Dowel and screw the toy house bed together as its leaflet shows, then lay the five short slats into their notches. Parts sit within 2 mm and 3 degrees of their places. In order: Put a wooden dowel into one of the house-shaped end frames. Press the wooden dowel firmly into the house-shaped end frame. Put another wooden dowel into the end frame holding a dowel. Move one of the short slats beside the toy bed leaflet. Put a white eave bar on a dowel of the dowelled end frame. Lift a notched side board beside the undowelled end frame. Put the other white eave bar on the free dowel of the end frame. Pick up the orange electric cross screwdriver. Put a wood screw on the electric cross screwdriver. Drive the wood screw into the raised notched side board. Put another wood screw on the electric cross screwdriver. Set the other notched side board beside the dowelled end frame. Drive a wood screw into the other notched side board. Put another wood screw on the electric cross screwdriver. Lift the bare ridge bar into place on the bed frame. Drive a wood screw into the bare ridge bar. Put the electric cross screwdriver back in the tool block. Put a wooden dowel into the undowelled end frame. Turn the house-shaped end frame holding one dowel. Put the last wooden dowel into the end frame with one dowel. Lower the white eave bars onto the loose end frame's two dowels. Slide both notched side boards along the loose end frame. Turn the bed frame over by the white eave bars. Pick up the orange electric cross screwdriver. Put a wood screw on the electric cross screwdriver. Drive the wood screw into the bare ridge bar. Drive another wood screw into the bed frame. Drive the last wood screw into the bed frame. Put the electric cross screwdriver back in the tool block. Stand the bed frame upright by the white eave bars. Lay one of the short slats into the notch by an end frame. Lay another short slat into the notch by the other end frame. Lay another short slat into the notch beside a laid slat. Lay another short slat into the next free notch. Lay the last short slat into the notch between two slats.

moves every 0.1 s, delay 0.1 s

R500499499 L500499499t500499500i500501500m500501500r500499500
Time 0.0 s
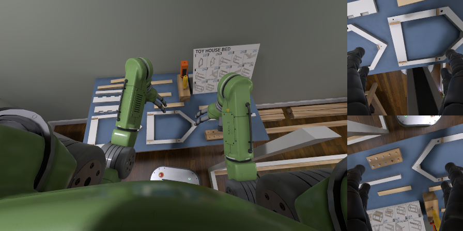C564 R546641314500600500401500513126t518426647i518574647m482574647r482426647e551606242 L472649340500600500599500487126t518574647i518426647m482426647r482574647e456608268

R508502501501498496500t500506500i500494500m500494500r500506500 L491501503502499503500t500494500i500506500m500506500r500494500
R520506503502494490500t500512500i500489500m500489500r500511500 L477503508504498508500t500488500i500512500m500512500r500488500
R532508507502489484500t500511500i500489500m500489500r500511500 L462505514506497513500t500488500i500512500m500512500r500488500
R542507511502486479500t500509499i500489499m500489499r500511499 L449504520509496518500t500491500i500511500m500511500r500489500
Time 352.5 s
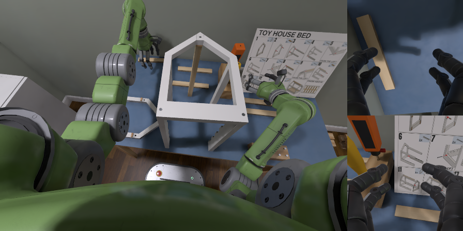C564 R598620357502545589600496500055t519464647i518536647m482536647r482465646e557632248 L470638408509600502478504403090t519553647i518447646m482447646r482553647e459578330

L501512498502484508500
L500513499502490505500
L500509499501495502500
hold
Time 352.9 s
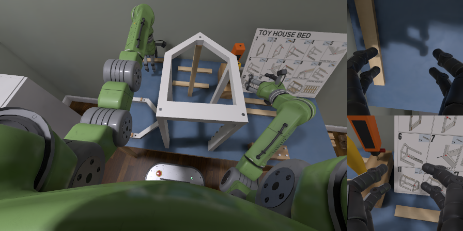C564 R598620357502545590600496500055t519464647i518536647m482536647r482465646e557632248 L471643408500600505495505400090t519553647i518447646m482447646r482553647e462581328

hold
L500499499501500500500
hold
hold
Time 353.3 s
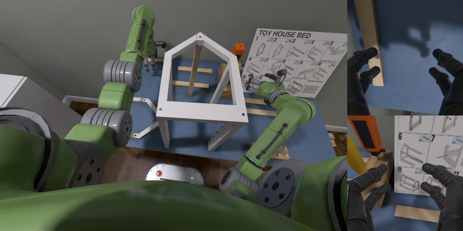C564 R598620357502545590600496500055t519464647i518536647m482536647r482465646e557632248 L471643408500600505495505400090t519553647i518447646m482447646r482553647e462582328

L501504504
L502509510
L502511511
L501511508
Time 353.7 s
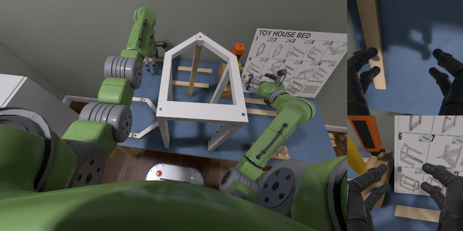C564 R598620357502545590600496500055t519464647i518536647m482536647r482465646e557632248 L471646411500600505495505400090t519553647i518447646m482447646r482553647e462580330

L500511504
L500509501
hold
hold
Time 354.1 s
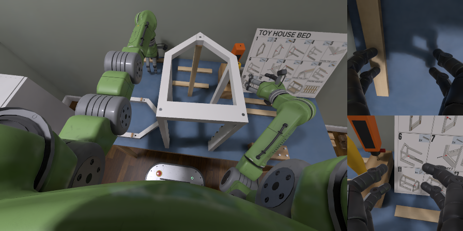C564 R598620357502545590600496500055t519464647i518536647m482536647r482465646e557632248 L472650413500600505495505400090t519553647i518447646m482447646r482553647e463578334

L500499499500500500500
hold
hold
hold
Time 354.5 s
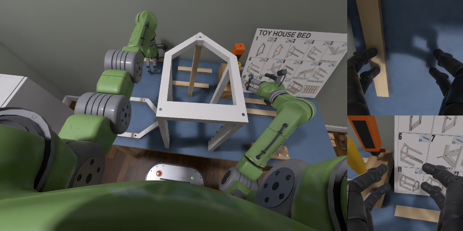C564 R598620357502545590600496500055t519464647i518536647m482536647r482465646e557632248 L472650413500600505495505400090t519553647i518447646m482447646r482553647e463577334

L500500498
L499501498
L499502498
L499503497
L499503492
L499503487
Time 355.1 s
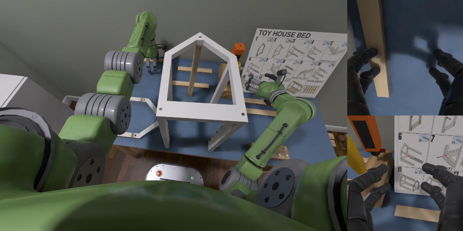C564 R598620358502544590600496500055t519464647i518536647m482536647r482465646e557632249 L472651413500600506495506400091t519553647i518446646m482446646r482553647e462579333

L499502484m500501501
L499502483
L499503483i500503501m500503501
L499503484i500503501
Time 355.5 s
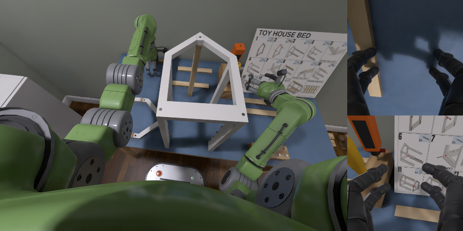C564 R598620358502544590600496500055t519464647i518536647m482536647r482465646e557632249 L471651407500600507495507400091t519553647i518446646m482444646r482553647e462586326

L499503485m500504501
L499500486i500501500m500501500
L499501486i500499500
L499502486
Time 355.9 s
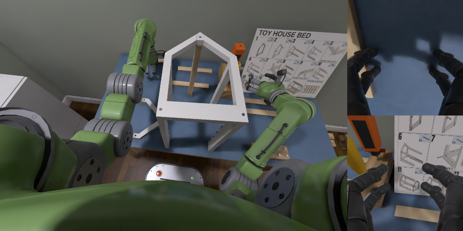C564 R598620358502545590600496500055t519464647i518536647m482536647r482465646e557632248 L471652402500600506495506400089t519553647i518448647m482448647r482552647e462590321

L499503486m500499500
L499504486
L499504485r500503500
L499504485r500505500
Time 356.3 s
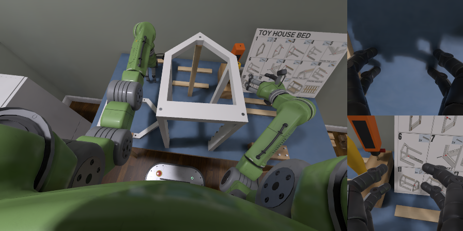C564 R598620358502544590600496500055t519464647i518536647m482536647r482465646e557632249 L471652396500600505495505400090t519553647i518447647m482447647r482549647e461594316

L499503485
L499503485r500507500
L499503486r500507500
L499504486r500508500
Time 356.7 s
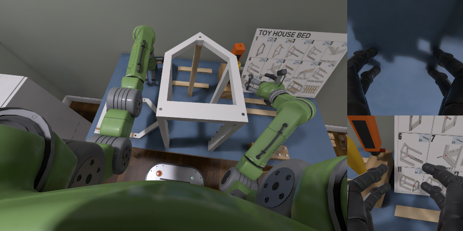C564 R598620358502545590600496500055t519464647i518536647m482536647r482465646e557632249 L470652391500600505495505400090t519553647i518447647m482447647r482551647e461596311

L499503485
L499503486
L499503491r500507500
hold
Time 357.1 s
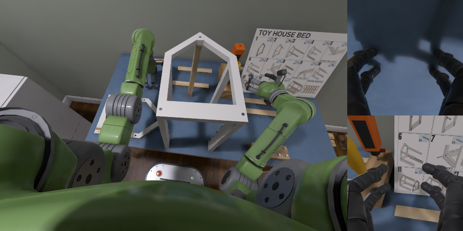C564 R598620358502544590600496500055t519464647i518536647m482536647r482465646e557632249 L470652387500600505495505400090t519553647i518447647m482447647r482553647e460598308

hold
Lr500505499
L500502498r500504499
L500493498
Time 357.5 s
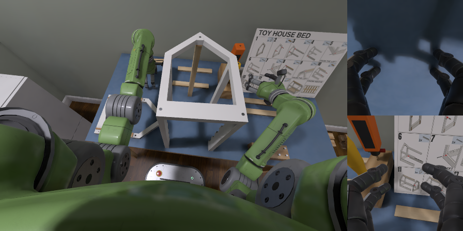C564 R598620358502545590600496500055t519464647i518536647m482536647r482465646e557632249 L470652386500600504495504400090t519553647i518447647m482447647r482555646e460598307

L500483501t500504500i500497500m500496500r500506500
L499480511t500509500i500491500m500491500r500507500
L499486520500500500500t500514500i500486500m500486500r500510501
L499494526t500516500i500483500m500483500r500513501
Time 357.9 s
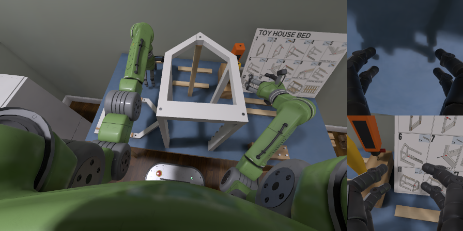C564 R598620358502544590600496500055t519464647i518536647m482536647r482465646e557632249 L470646389500600505495505400101t519559647i518442647m482442647r482562646e460595309

L499498528i500488499m500488499
L499499527500499500500t500506500r500505500
L499499526
L499499524
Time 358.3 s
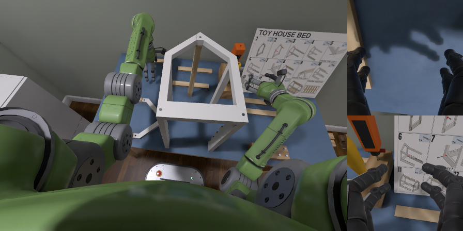C564 R598620357502545589600496500055t519464647i518536647m482536647r482465646e557632248 L470646402500600503496503400126t519573647i518427646m482427646r482573647e461585323

L499499521
L499499518501500500500
L499499514
L499499507
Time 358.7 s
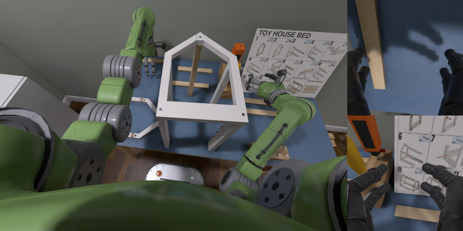C564 R598620357502545590600496500055t519464647i518536647m482536647r482465646e557632248 L470646410500600503496503400126t519573647i518427646m482427646r482573647e462579330

hold
hold
L501502503500501500500
L501506507
